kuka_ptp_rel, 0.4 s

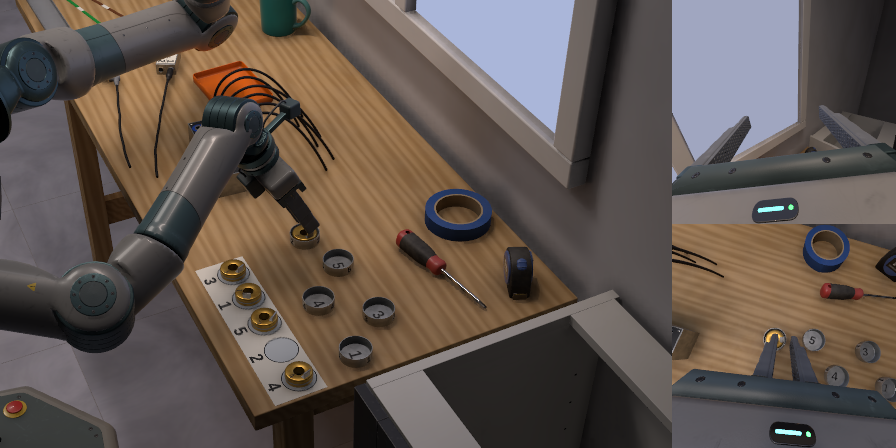R joints 76 -21 -70 77 -123 87 29, 525 370 883, 22 40 -89, 88 -48 0, 22. L joints 29 74 32 137 56 -86 -134, 497 532 1260, 98 19 -7, 20 -97 11, 128. Torso joints 570. Camera 1247 -840 2016, -37 68 -63, 88 48 0

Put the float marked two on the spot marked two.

R: PTP_REL {A1 -0.95, A2 -0.19, A3 -1.05, A4 -1.03, A5 -0.67, A6 -1.38, A7 -0.45}
